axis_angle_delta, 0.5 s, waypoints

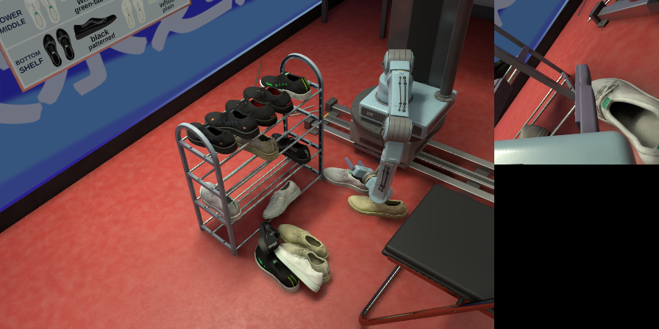R 350 8 156, -52 -86 5, -71 40 -58, 72. Base. Camera 1738 748 1593, -51 -54 -67, -66 75 -10

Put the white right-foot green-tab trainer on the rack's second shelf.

position: -2.6 3.2 -1.2; rotation: 0.37 0.62 0.69 34.1
base: 0.0 0.0 0.0
